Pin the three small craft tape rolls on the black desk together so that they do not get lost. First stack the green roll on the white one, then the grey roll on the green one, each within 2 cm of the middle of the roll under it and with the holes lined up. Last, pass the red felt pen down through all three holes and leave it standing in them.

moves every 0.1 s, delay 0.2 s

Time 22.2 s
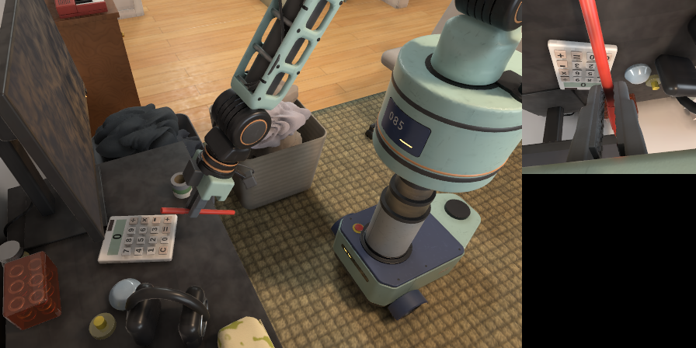C547 R468642354452585479540500408010e546516389

R484482529491503523500e503497499
R484483531491503523500
R485484530491504523500
R486485530491504523500
R486486531491504524500
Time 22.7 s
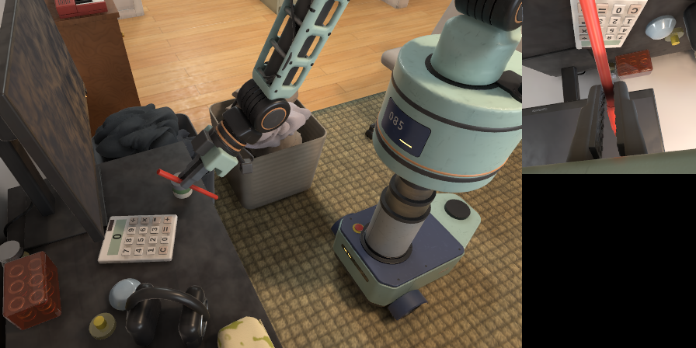C547 R461634366427563472536500407010e548513390

R487487531492503524500
R487488532492503524500
R487489531493503524500
R488492531493504524500
R489496530493504523500
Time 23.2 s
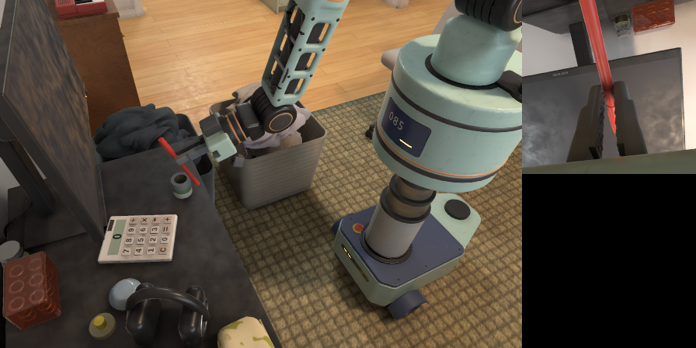C547 R456629379410532470531500405010e543520390

R492501526494504520500
R494504521495503516500
R496504513497502511500
hold
hold
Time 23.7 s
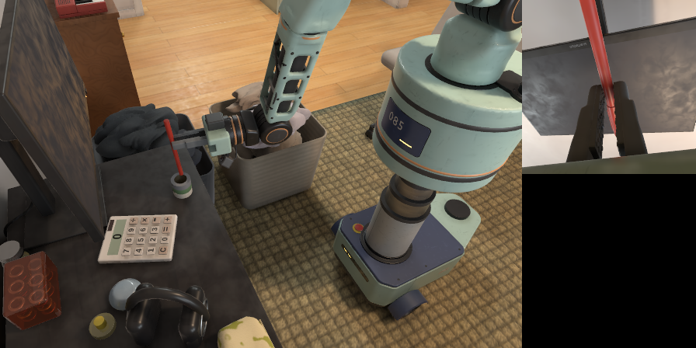C547 R452627390404503474526500404010e535535392

hold
hold
R500509500
R500518500
R500527500
R500532500
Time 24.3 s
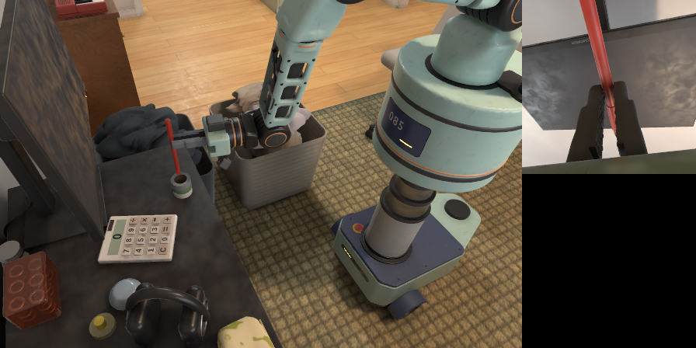C547 R451628390403500474526500403010e533539393

R501533500
R501532500
R500525500
R500518500500500500535
hold
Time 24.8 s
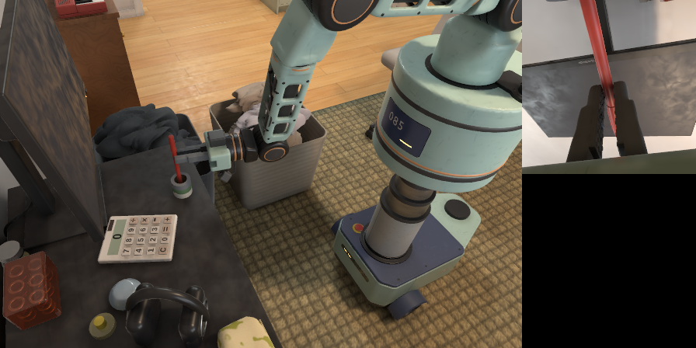C547 R451640390403500474526500403010e531550393

hold
hold
hold
hold
hold
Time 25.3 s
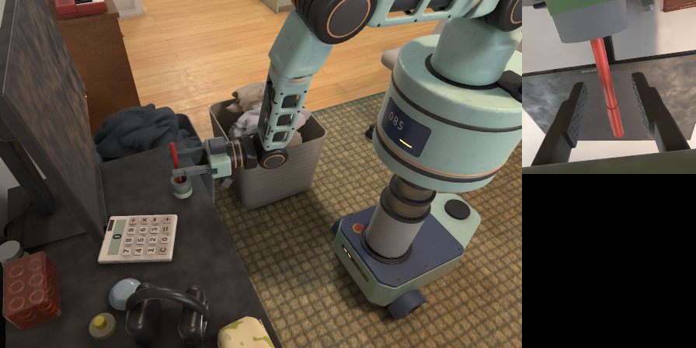C547 R451644390403500474526500403045e530554393

hold
R509501502
R518500505
R533497509
R543492512
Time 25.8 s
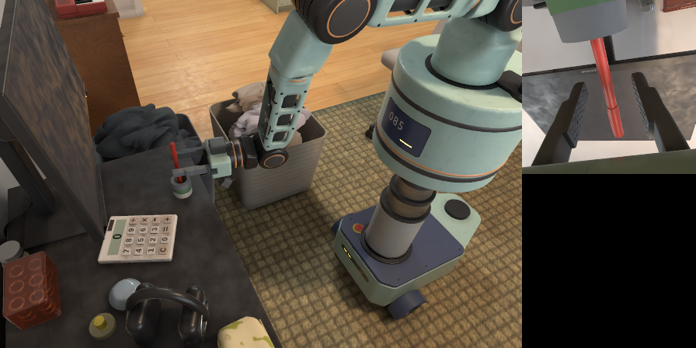C547 R452644391403500474526500403045e530554393

R549484513e507479493
R547477512
R539476510
R529479508
R517487505
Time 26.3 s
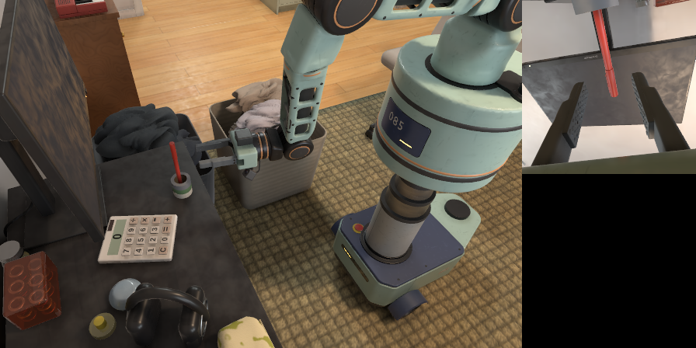C547 R468640395403501474526500403045e532549391

R508494502
hold
hold
hold
hold
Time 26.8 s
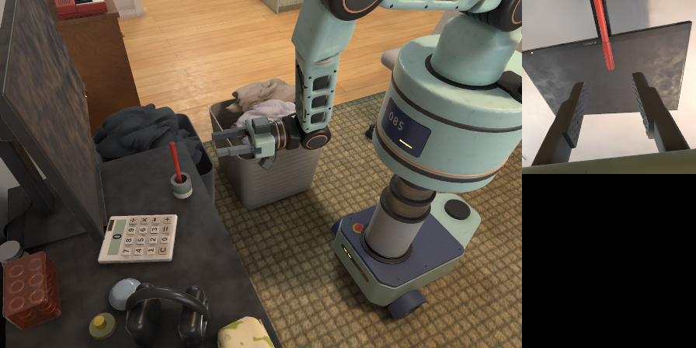C547 R475634397403500474526500403045e533544390

hold
hold
hold
hold
hold
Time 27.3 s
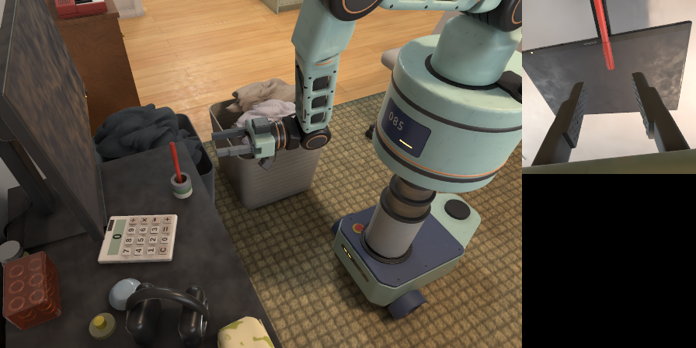C547 R475634397403500474526500403045e533544390

hold
hold
hold
hold
hold
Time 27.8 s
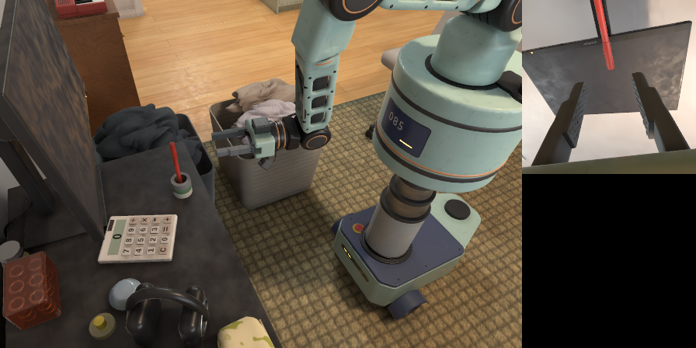C547 R475634397403500474526500403045e533544390

done
